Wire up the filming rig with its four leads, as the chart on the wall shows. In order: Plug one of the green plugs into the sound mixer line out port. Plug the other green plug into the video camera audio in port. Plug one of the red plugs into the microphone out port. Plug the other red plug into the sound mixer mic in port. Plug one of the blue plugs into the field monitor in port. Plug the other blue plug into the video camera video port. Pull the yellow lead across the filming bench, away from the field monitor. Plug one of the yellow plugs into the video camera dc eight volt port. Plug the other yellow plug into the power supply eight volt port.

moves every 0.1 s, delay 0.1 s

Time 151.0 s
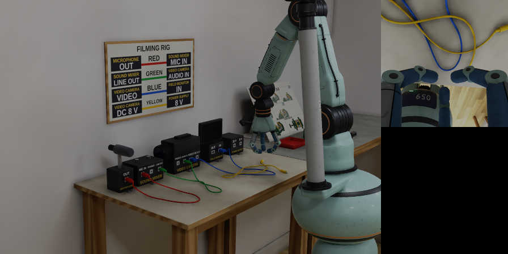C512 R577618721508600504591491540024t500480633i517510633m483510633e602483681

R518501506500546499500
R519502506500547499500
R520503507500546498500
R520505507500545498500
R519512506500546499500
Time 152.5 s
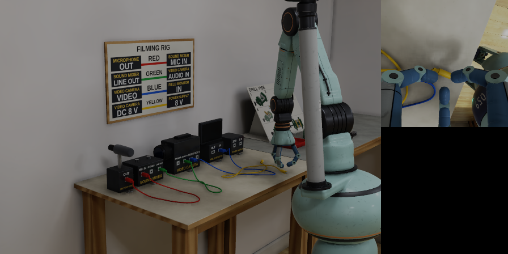C512 R597635727506599490548488413024t500480633i517510633m483510633e600491702

R494505507
R494506508
R494507507
R496508504
R499510501
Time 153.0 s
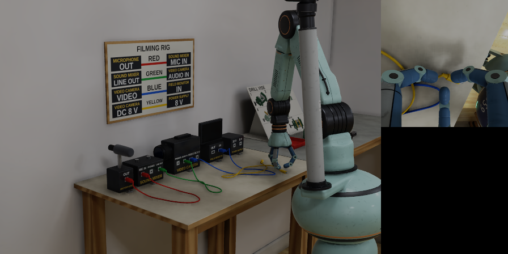C512 R594638730506599490548488413024t500480633i517510633m483510633e598494706

R500511500
R500509500
R500506500
hold
Rt500508502i496498500m505497500
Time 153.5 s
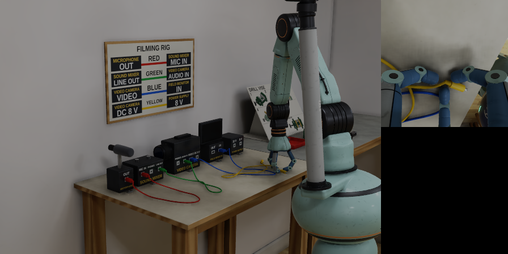C512 R594642731506599490548489413023t500481630i517510633m483510633e597497710

hold
Rt500502502i496498500
R500503499t500502502i496498500m504498500
Ri496498500m504498500
Rt500497502i500500501m500500501
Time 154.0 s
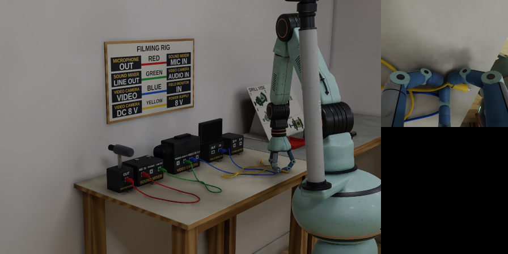C512 R594642730506599490548489413009t500490631i512507632m489507632e597497710

Rt500501500i495497497m505497497
Rt500505497i490494493m510494493
Rt500507496i487493491m513493491
Rt500506497
R500500500
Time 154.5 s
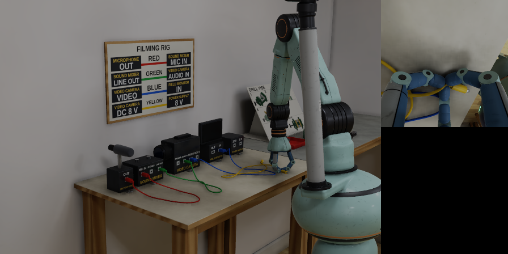C512 R594642730506599490548488413002t500492629i509504631m492505630e597497710

R500497500
R500493500
R500489500t500503499i492497495m508496495
R500487500t500500501i496499498m504498498
R500485500
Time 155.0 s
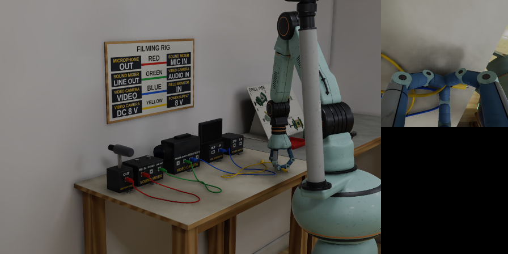C512 R594639730506599490548488413002t500492629i509503631m491505631e598495708

R500487500t500500501m504498498
Ri497500499
R500499500m504498498
Rm503498498
Rt500500501i498501499
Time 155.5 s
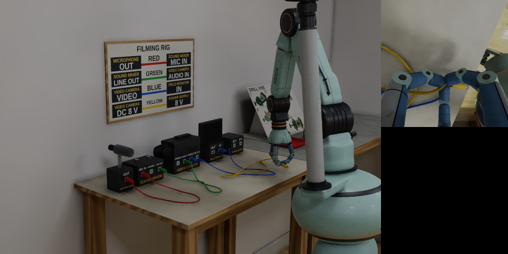C512 R594635730506599490548488413003t500492631i509503632m491505632e599492703

Rm503499498
hold
hold
R496496500500494499500
R490490500501487498500
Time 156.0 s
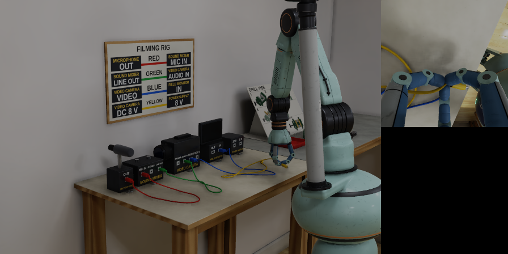C512 R594634730506599490549488414003t500492631i509504632m491505632e599492703

R481484499502475497500
R474481498502463495500
R472484499504459495500i498500500m502499499
R471488499505457496500
R472492498505457497500
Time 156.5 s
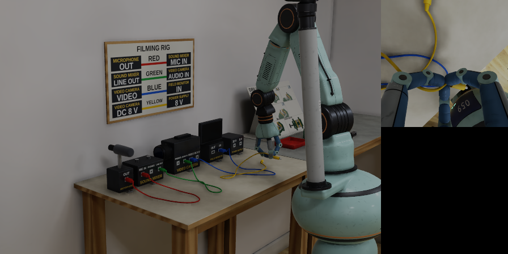C512 R584627730516599500585487449003t500492631i509504632m491505632e596489693

R473494498505457498500
R474497498506457499500i499501499m502499499
R475499498506457501500t500499500
R475500499506458502500
R476501499506458502500i499500500
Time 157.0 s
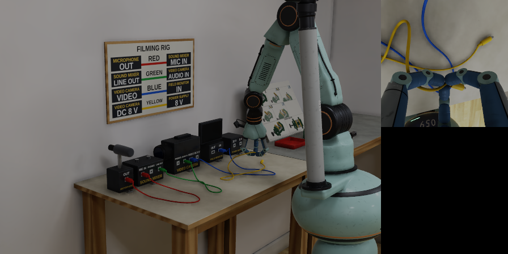C512 R567624730507597525593485535004t500491632i509504632m490505633e594487686

R480501499504463503500
R483501500503468504500t500501500i498500499m503499498
R485501501503472504500
R486500500502476503500
R489499500501481502500m503499499
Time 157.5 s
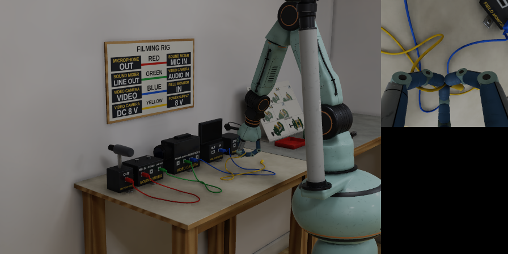C512 R556624730483594529555484582004t500491632i509504632m490505633e594487686

R495499500501491501500
Rm502499499
Ri499500500
hold
hold
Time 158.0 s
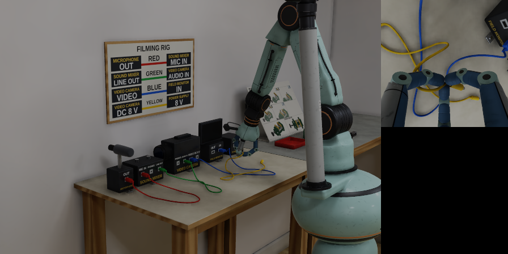C512 R554624729479594527544484588004t500491632i509504633m491505633e594487686

hold
hold
R495500500500493500500
R487500501501485500500
R477501502501473500500
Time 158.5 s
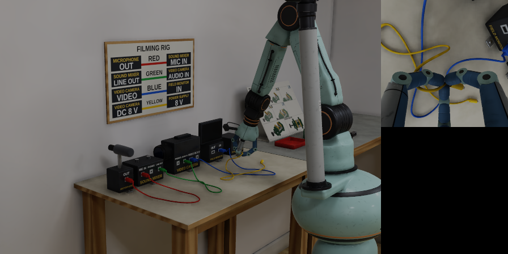C512 R552624729477594526537484591004t500491632i509504633m491505633e594487686

R467501502502461501500
R463502502503456501500
R461503504504454501500
R462506506505454501500
R465509507505456501500
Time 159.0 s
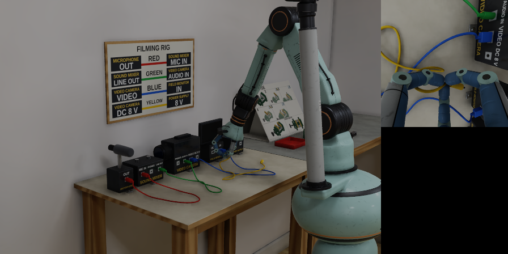C512 R535625730464593509472480594004t500491632i509504633m491505633e588491693

R472511508503467500500t500500501m502500499
R480511508502479500500
R488509506501489501500
R494506504m502499499
R497503502500500500500
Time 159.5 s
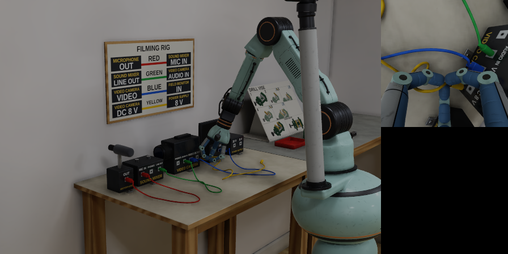C512 R521631734463593494428475564004t500491633i509504633m491505633e579500703

hold
hold
hold
R499500502
R497500503
R496500503
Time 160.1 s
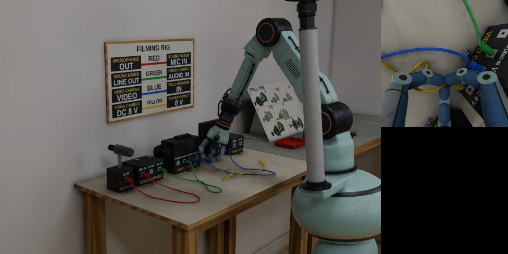C512 R521632734463593494428475564004t500491633i509504633m491505633e578501703

R496500503
R497500503
R497500502
R497500502
R498500502
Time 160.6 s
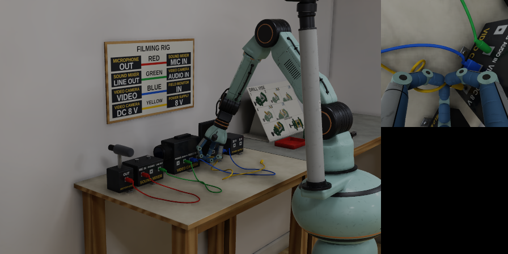C512 R519632736463593494428475565004t500491633i509504633m491505633e577502704

R498500502
R497500503
R496500503
R496500503
R497500503
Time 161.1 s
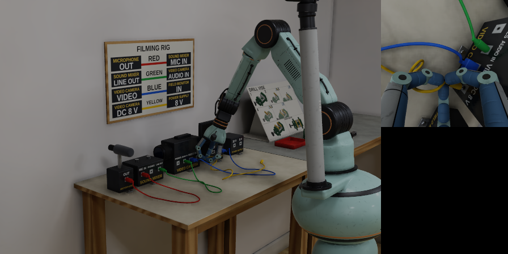C512 R518632736463593494428475565004t500490633i510504633m490503633e577503704

hold
Rt500502499
hold
hold
hold
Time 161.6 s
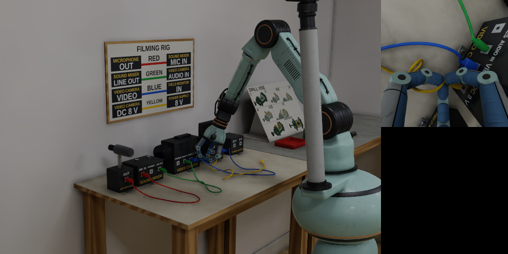C512 R518632737463593494428475565005t500489633i510504633m490503633e577503704

R500500500
R503500498
R505500496
R506501495
R505500495
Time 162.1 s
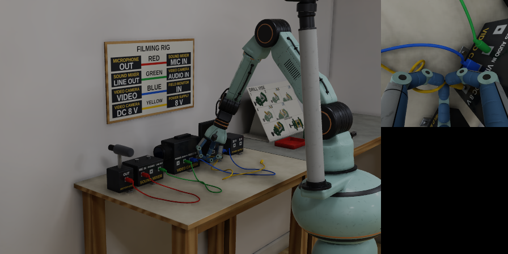C512 R519632736463593494428475565004t500490633i510505633m491504633e577502704

R505500496
R503500497
R501500499
hold
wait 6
R499500501
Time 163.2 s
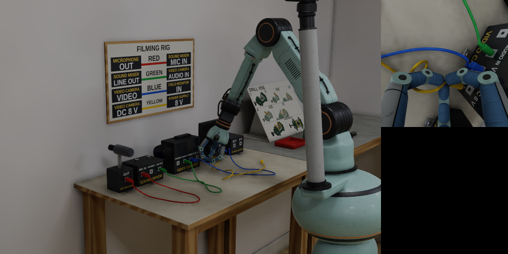C512 R521632734463593494428475565004t500490633i510505633m491504633e578501703

R497500503
R496500504
R497500503
R497500503
R497500503
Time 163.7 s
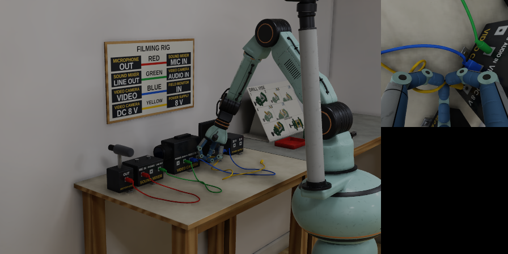C512 R519632736463593494428475565004t500490633i510505633m491504633e578502704

R498501502
R498501502
R497500502
R497500502
R497500503
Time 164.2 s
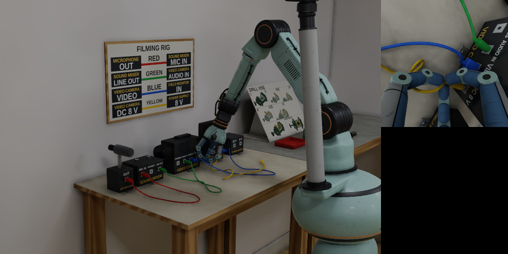C512 R518632737463593494428475564004t500490633i510504633m491504633e577503704

R497499504
R497499503
hold
hold
hold
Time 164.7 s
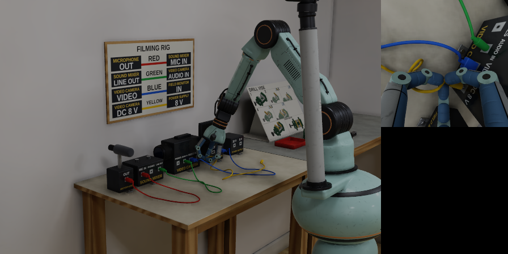C512 R517632737463593494428475565004t500490633i510504633m491503633e577503705

R497500502501501502500
R497500502503503503500
R496499504
R495499505501501501500
R494499506500500501500
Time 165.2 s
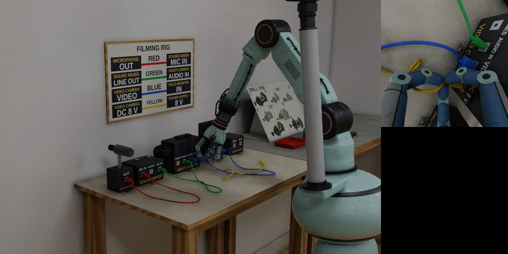C512 R517632737460592497430472566005t500489633i510503633m491503633e577502704

R494499506
R493499507i497502499
R492499508t500504499i496502499m504502499
R492499508t500505498i495502498m505502498
R491499508t500506498i494502498m506502498
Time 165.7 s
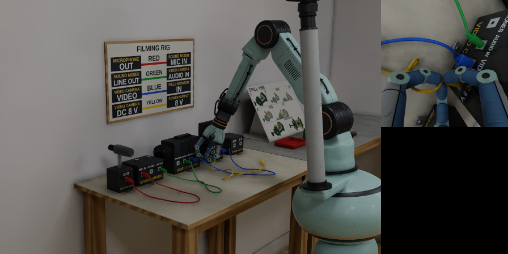C512 R516631739460591497430471566006t500488633i511501633m490501633e577503705

Rm505502498
R494499506
hold
hold
R500500501t500505498i497501498m503502499
R504501496t500501499i500503499m499504500
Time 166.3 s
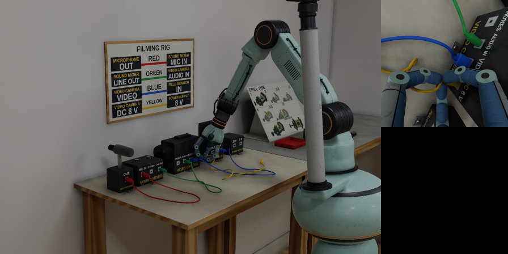C512 R515631739460591497430472566006t500487633i511501633m490501633e576503705

R506500495t500497499i503505499m496506500
R507498495t500494500i505506500m495506500
R508492496t500495500i504505500
R508485498
R509478497
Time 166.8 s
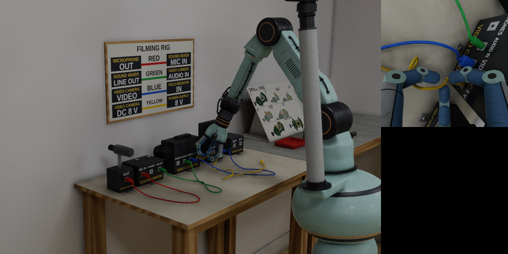C512 R519628737459591497430471566017t500483633i515508632m486508633e579501703

R511475496t500497500i502502500m497502500
R511482497501502501500
R511492500502506502500
R517495503503511503500
R525494505505515503500
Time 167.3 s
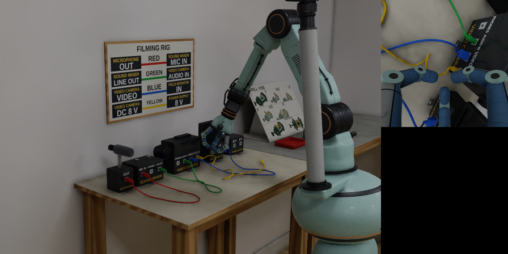C512 R525619736457590502435468569023t500480633i517510632m483510633e586494697

R530495506507517501500
R530497507507516499500
R529498508507516497500
R528500510506516495500
R528501511504516493500
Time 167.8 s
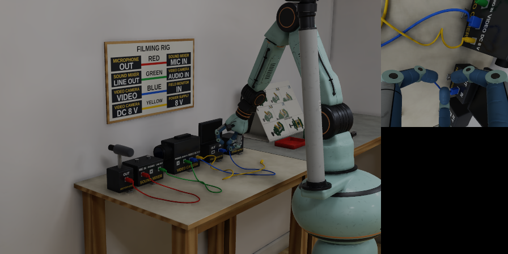C512 R541617741462589526458459581024t500480633i517510632m483510633e594488690

R526502512503515492500
R522502511501514492500
R519503509499512494500
R517502509497511494500
R520502512495514494500
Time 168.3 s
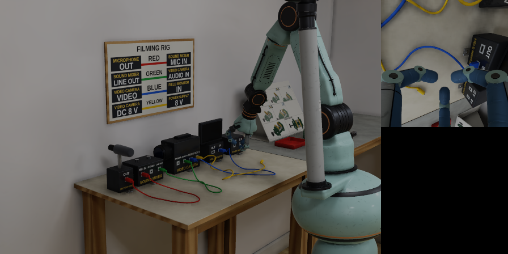C512 R554619747481592535475461589024t500480633i517510632m483510633e595487689

R524503513493517494500
R526505514490518495500
R526508514488520497500
R526511514486521500500
R525514514484520503500
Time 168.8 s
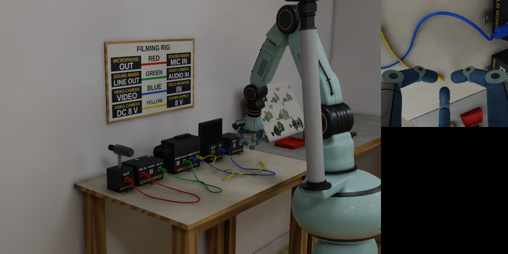C512 R568622754499598521504479598024t500480633i517510632m483510633e595490695

R522517512487516503500
R519520510491511502500
R515520508494507500500
R511517505496504499500
R506512503498502499500
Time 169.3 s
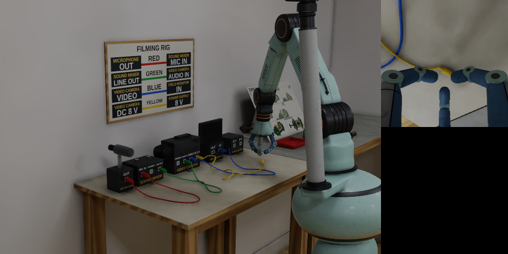C512 R579632759499600501527499596024t500480633i517510632m483510633e596497710

R503507502499501499500
R502503501
hold
hold
hold
R497502496
